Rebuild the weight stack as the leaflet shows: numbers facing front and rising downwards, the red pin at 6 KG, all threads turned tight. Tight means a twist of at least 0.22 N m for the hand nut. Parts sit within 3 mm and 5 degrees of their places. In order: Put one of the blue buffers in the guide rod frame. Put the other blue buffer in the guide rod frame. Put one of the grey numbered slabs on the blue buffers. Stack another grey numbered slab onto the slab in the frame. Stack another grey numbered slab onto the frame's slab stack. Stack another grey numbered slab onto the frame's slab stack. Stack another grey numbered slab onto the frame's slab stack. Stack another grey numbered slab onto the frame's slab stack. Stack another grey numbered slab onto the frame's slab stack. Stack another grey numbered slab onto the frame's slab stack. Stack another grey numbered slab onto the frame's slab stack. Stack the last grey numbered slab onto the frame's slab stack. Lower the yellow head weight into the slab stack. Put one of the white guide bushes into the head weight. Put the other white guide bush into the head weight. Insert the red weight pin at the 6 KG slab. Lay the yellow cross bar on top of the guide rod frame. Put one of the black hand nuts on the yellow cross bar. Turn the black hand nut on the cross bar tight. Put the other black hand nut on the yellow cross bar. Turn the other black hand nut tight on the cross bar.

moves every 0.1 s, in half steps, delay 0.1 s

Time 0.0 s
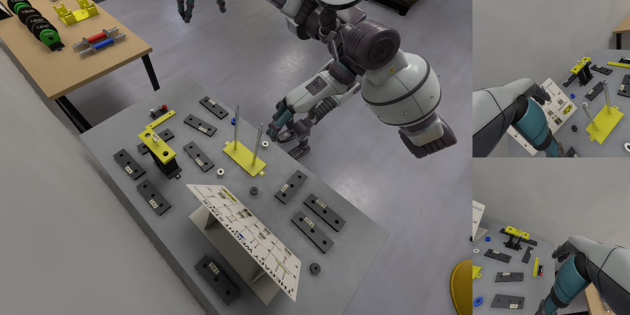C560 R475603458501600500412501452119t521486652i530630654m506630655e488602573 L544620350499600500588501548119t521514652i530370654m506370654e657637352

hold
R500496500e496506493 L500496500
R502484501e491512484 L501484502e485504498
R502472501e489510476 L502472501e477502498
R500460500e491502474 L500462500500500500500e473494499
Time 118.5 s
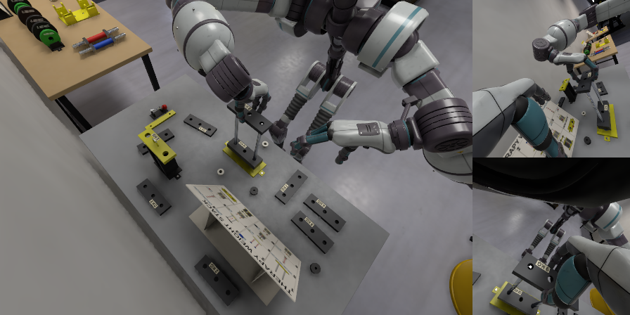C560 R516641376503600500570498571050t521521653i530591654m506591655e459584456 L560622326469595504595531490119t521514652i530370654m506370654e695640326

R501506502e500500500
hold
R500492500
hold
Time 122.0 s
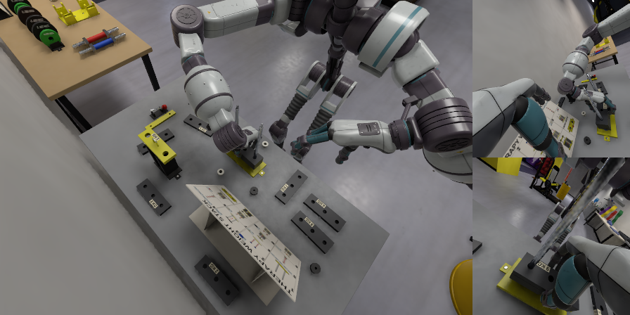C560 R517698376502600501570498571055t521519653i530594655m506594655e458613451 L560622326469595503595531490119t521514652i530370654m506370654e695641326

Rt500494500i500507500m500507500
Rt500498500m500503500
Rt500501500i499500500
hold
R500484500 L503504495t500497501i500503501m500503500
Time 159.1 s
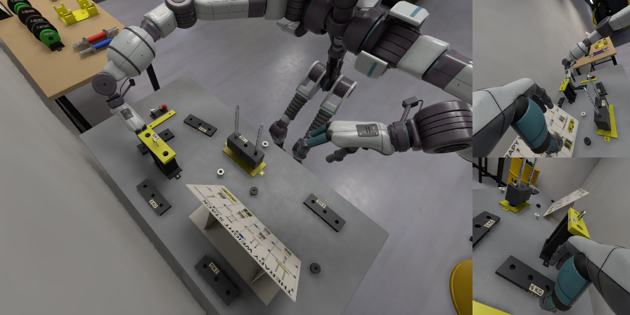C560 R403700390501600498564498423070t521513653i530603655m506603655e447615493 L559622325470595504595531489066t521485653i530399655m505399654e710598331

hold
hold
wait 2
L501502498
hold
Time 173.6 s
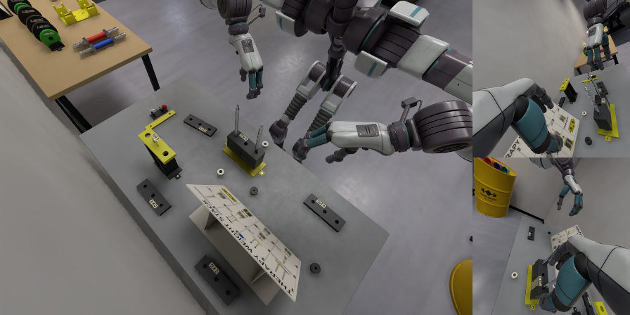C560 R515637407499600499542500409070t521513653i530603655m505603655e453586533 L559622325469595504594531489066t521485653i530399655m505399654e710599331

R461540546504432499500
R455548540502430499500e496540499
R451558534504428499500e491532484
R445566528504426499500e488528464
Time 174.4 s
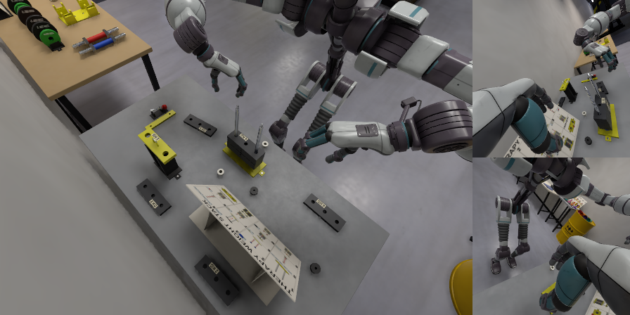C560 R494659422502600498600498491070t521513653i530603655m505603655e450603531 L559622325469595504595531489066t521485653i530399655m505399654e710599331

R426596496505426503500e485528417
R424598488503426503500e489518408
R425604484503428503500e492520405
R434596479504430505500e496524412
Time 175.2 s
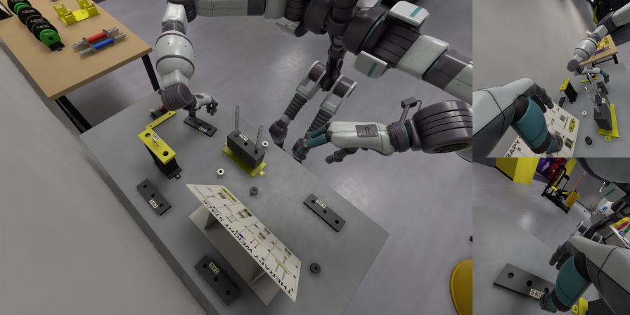C560 R467697417503600501560497580070t521513653i530603655m505603655e446614498 L558622325469595504595531489066t521485653i530399655m505399654e710599331

R498512501501492504500
hold
hold
hold
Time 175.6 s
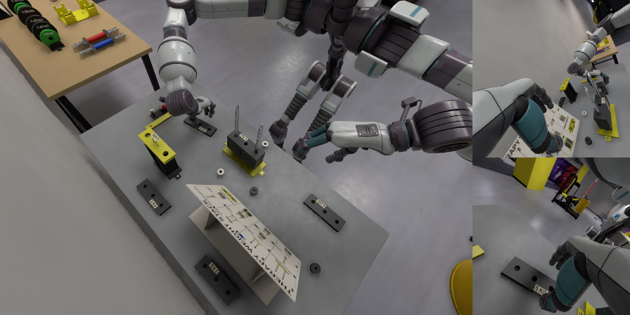C560 R466700417501600501553498585070t521513653i530603655m505603655e447615496 L559622325469595504595531489066t521485653i530399655m505399654e710599331

hold
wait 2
R487514514
R478528525
R479540522
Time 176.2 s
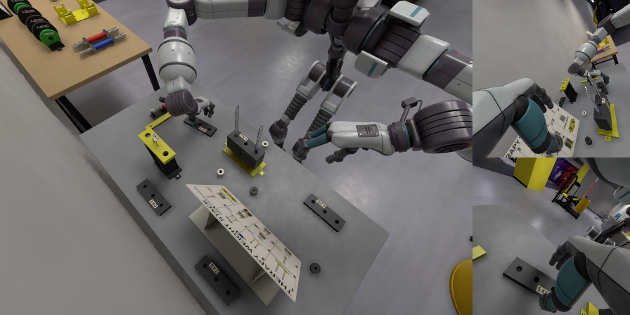C560 R464702419501600501553498585070t521513653i530603655m505603655e447615497 L559622325469595504595531489066t521485653i530399655m505399654e710599331

R487544514
R493542506e501514496
R498536501e500508494
R499524498
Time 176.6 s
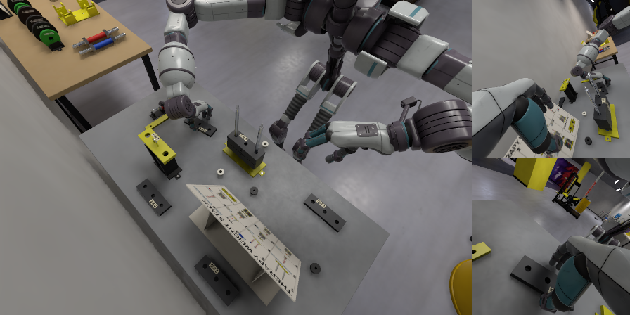C560 R462711421501600502553498585070t521513653i530603655m505603655e447619498 L558622325469595504595531489066t521485653i530399655m505399654e710599331

R500518500
R500510500
hold
hold
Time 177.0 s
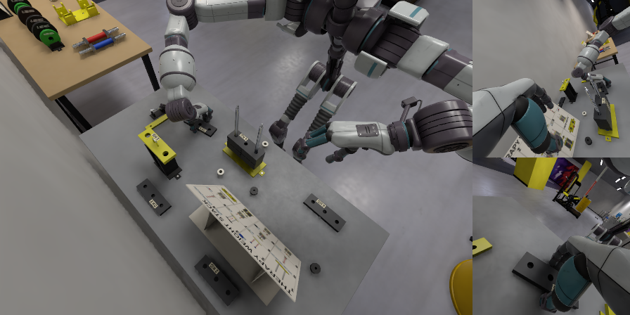C560 R462714421501600501553499585070t521513653i530603655m505603655e447621497 L559622325469595504595531489066t521485653i530399655m505399654e710599331

hold
Rt500504500i500497500m500496500
Rt500508500i500493500m500493500
Rt500511500i500490500m500490500
Rt500512500i500489500m500489500
Rt500511500i500489500m500489500
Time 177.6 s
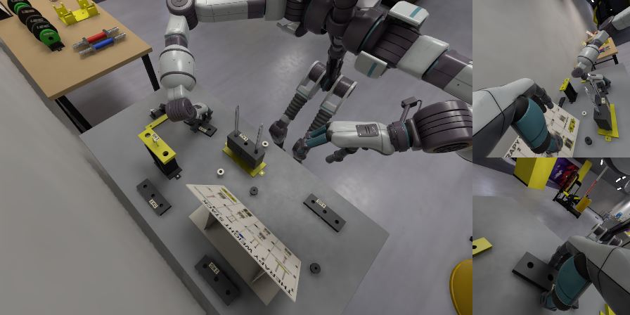C560 R462714421501600501553499585058t521518653i530597655m505596655e447621498 L559622325469595504595531489066t521485653i530399655m505399654e710599331

Rt500500501i500499499m500499499
R498504501t501512498i500492498m501496498
Rt502526494i500484496m501492497
Rt503536490i499476494m501487496
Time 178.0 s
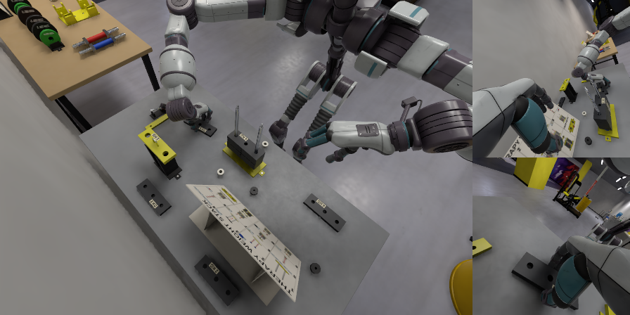C560 R462714421501600501553499585052t521521653i530593654m506593655e447621498 L559622325469595504595531489066t521485653i530399655m505399654e710599331

hold
R500502500t503535491i500475494m500485496
R500498500
R500496500
hold
R500494500
R500490500
R500478500
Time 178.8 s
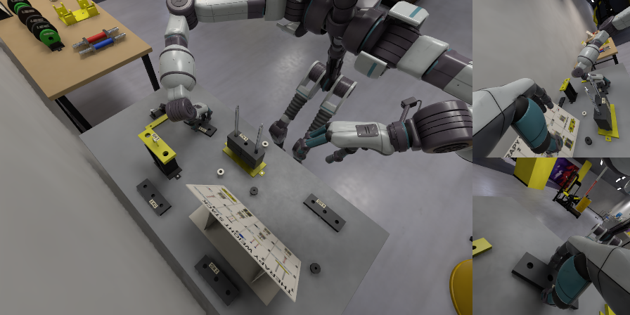C560 R462714421501600501553499585050t521522653i531592654m506593655e447621498 L558622325469595504595531489066t521485653i530399655m505399654e710599331

R500462500
R500452500
R500446500e499476502
R502458501t504537490e499480502
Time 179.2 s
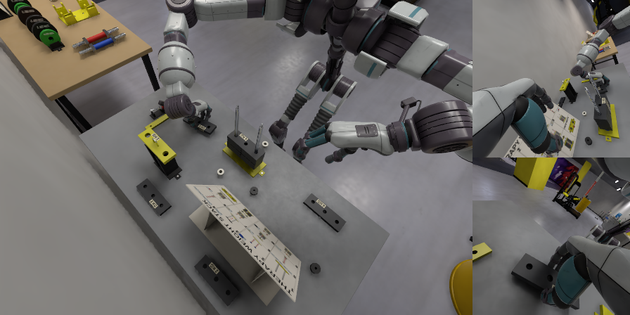C560 R461708421501600501553498585050t521522653i531592654m506592654e447619499 L558622325469595504595531489066t521485653i530399655m505399654e710599331

R502478499e500490500
Re500498500
hold
hold
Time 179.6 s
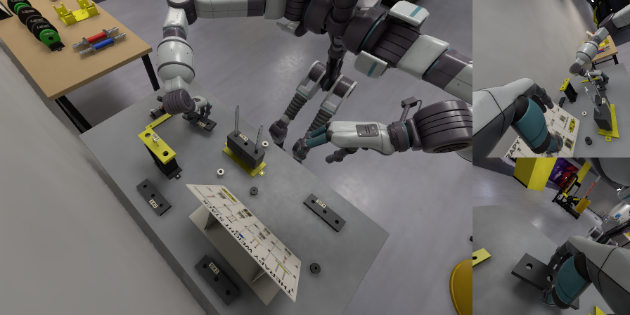C560 R462704421501600501553498585050t522522653i531592654m506592654e447616500 L558622325469595504595531489066t521485653i530399655m505399654e710598331

R507474502500514500500
R516454506501532502500
R532430512501548502500e499476548
R550414517500560500500e501470562
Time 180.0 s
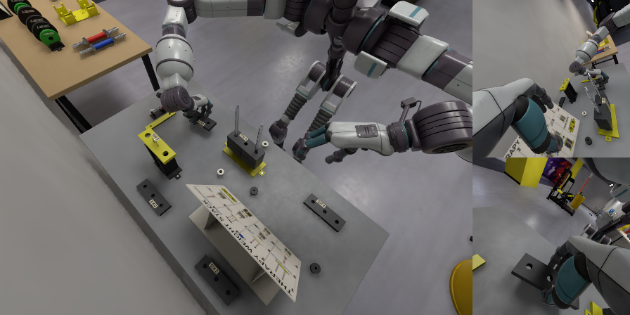C560 R463700422501600502562498579050t522522653i531592654m506592654e446615502 L558622325469595504595531489066t521485653i530399655m505399654e710599331

R565400517499568498500e504468574
R575396514499570498500e508468579
R578398511499572498500e511470578
R579400507499572498500e514470579
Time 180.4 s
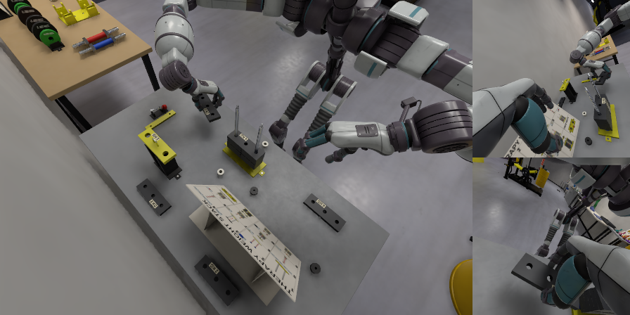C560 R475681425500600502591499541050t522522653i531592654m506592654e447609517 L558622325469595504595531489066t521485653i530399655m505399654e710599331

R577404499499572496500e515474577
R575410493499572496500e517474568
R570412484499572496500e517472560
R567416479497572497500e517474551
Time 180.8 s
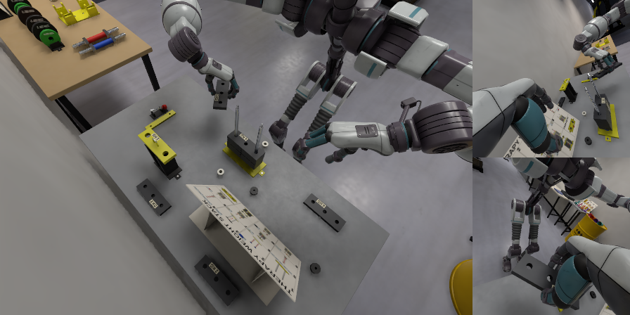C560 R491662425500600502599500489050t522522653i531592654m506592654e450603532 L558622325469595504595531489066t521485653i530399655m505399654e710599331

R563426472497570497500e515476537
R557430465497570497500e512470528
R551434459497572497500e509466516
R545440454497572497500e506460500
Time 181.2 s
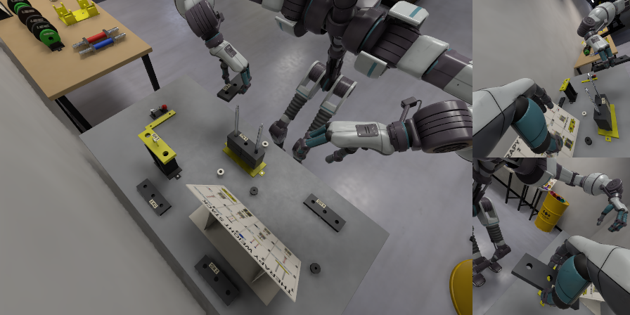C560 R505647419501600502581500441050t522522653i531592654m506592654e453596540 L558622325469595504595531489066t521485653i530399655m505399654e710599331

R539446447497568497500e502452485
R534456445497566497500e500450469
R527462441498566499500e498444457
R521464436496566499500e500436442
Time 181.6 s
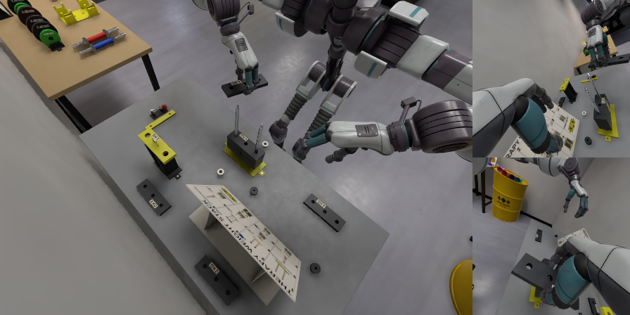C560 R513637409504600501541499409050t522522653i531592654m506592654e453587536 L558622325469595504595531489066t521485653i530399655m505399654e710599331

R517470433496566499500e500440425
R513474430496566501500e496456404
R508482425498568501500
R503488422498570501500
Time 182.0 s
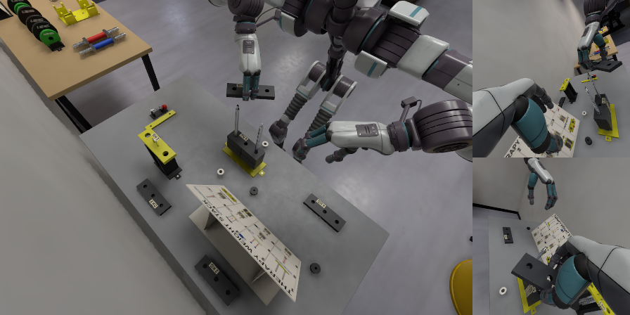C560 R517632395504600499493499400050t522522653i531592654m506592654e453575519 L558622325469595503595531489066t521485653i530399655m505399654e710599331

R498494426496568501500
R497500437497566503500e521452384
R496502455499556502500e523460404
R497500476499540502500e519472434
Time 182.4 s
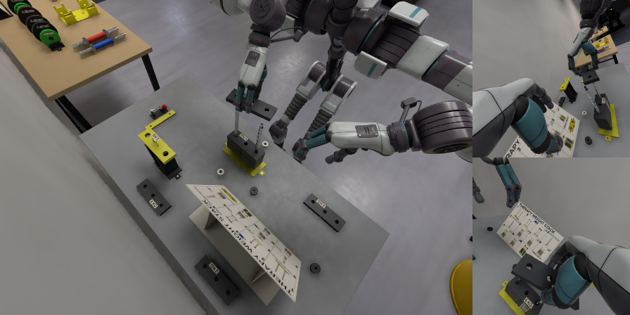C560 R516632380503600497445499416050t522522653i531592654m506592654e455566494 L558622325470595504595531489066t521485653i530399655m505399654e710599331

R497500490499524502500e513482463
R499496498499510502500e508490483
hold
hold
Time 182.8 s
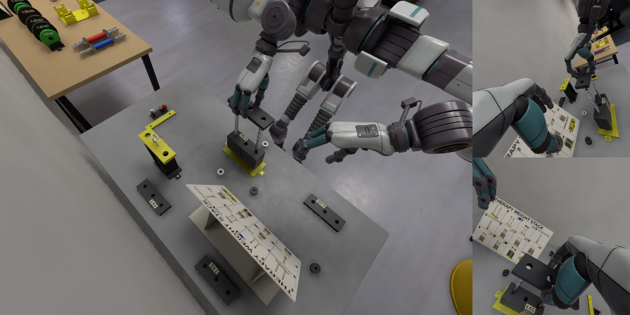C560 R516634376502600496430498429050t522522653i531592654m506592654e458562485 L558622325469595504595531489066t521485653i530399655m505399654e710599331

R500492500498500501500
hold
hold
hold
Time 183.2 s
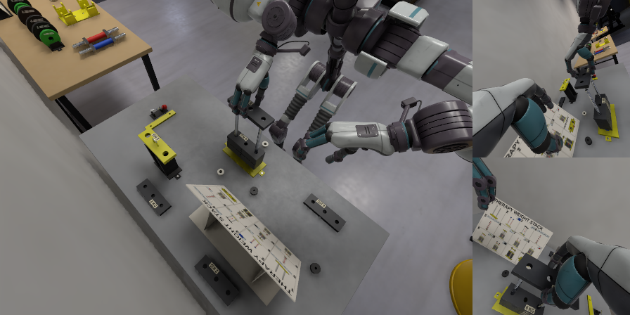C560 R516634376501600495430497429050t522522653i531592654m506592654e458562485 L558622325469595504595531489066t521485653i530399655m505399654e710599331

R500504500501498496500
R498514501502496493500
R498522501e494514502
R500522500e497508497
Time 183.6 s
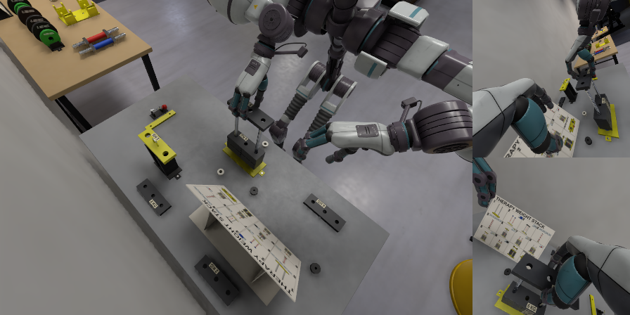C560 R515636376504600496431500428050t522522653i531592654m506592654e457564485 L558622325469595504595531489066t521485653i530399655m505399654e710599331

R502518501e498508494
R501512502e498506499
R501508502e498506499
R501506502e499504498
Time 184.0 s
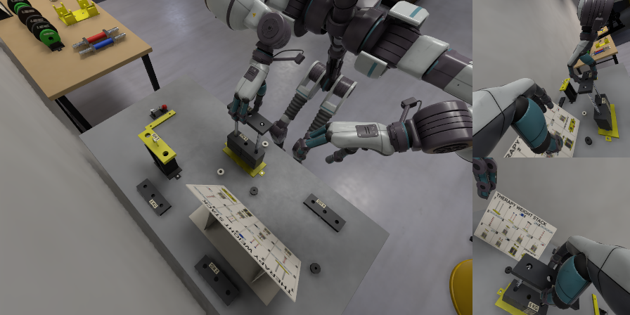C560 R516641376504600496431500428050t522522653i531592654m506592654e456567484 L558622325469595504595531489066t521485653i530399655m505399654e710599331

R500502500e499504498
hold
hold
hold
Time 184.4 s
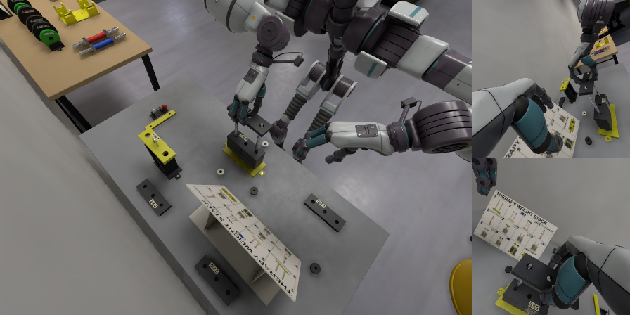C560 R515643376504600496431500428050t522522653i531592654m506592654e456568484 L558622325469595504595531489066t521485653i530399655m505399654e710599331

hold
R501518502e500508494
R501546502e496522487
R500572500e491536482
R500580500e492544477
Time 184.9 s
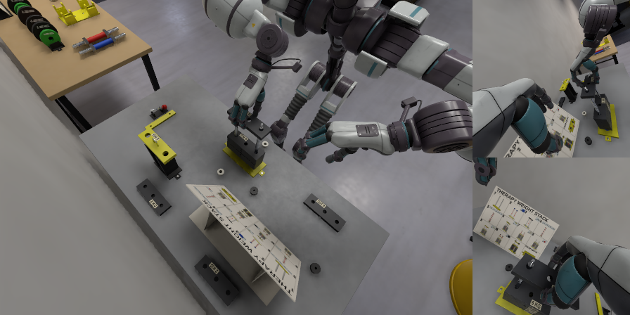C560 R516650376504600496431500428050t522522653i531592654m506592654e455570482 L559622325469595504595531489066t521485653i530399655m505399654e710599331

R501584502499500498500e490548480
R501582502e491548482
R501576502t502537490i499476495m501487497e495542481
R501568502e495540483
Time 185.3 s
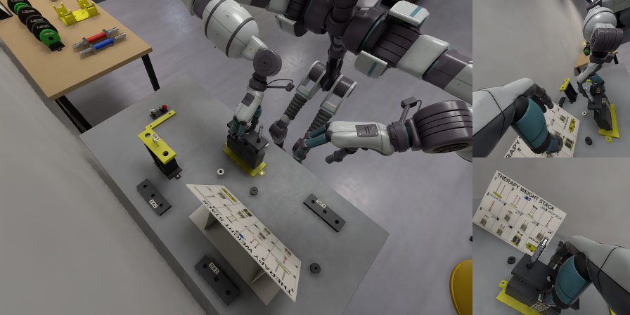C560 R515669376505600496431501428050t522522653i531592654m506592654e453580478 L558622325469595504595531489066t521485653i530399655m505399654e710598331

R502550499
R500536500
R501526502
R500518500
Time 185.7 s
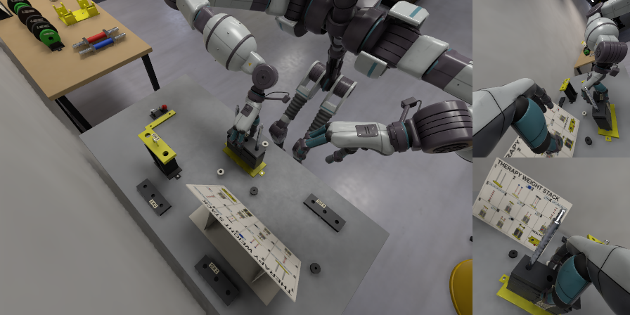C560 R515681376505600496431501428050t522522653i530592655m506592655e452589474 L558622325469595504595531489066t521485653i530399655m505399654e710599331

R500506500
hold
hold
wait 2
R502502499t501519496i499488497m500493498
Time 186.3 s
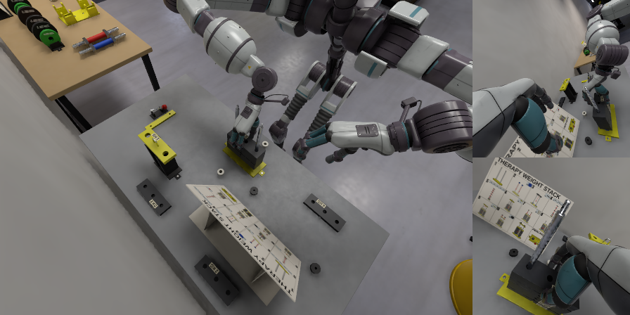C560 R516683376505600496431500428050t522522653i530592655m506592655e451591474 L558622325469595504595531489066t521485653i530399655m505399654e710599331

Rt499500500i500499500m500499500
Rt500499500i500501500m500501500
hold
R501502502t501501500i500501500m500501500
Rt501500500i500501500m500501500
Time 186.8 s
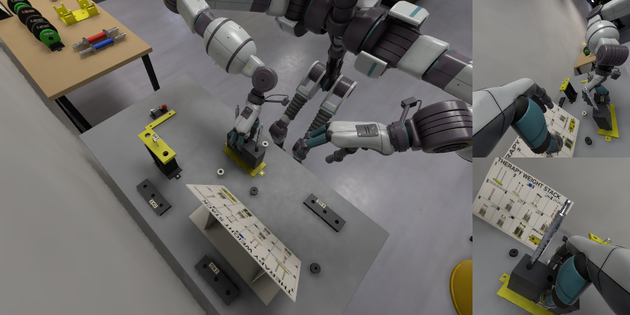C560 R516683376505600496431500428054t521519653i530594655m506594655e451591474 L558622325469595504595531489066t521485653i530399655m505399654e710599331

Rt500496500i500505500m500505500
Rt500493499i500508499m500509499
Rt500494499
Rt500498500i500503500m500503500
hold
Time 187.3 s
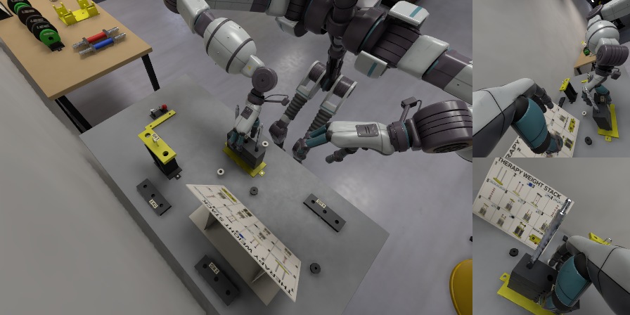C560 R516683376505600496431501428068t521514653i530601654m506602655e451591474 L559622325469595504595531489066t521485653i530399655m505399654e710599331

Rm500499500
R500484500t500501500e502482501 L502500499499508498500t500502500i500498500m500498500
R500456500e504466507 L504500499499522496500
R500426500e507450517 L509512495499540496500i500498500
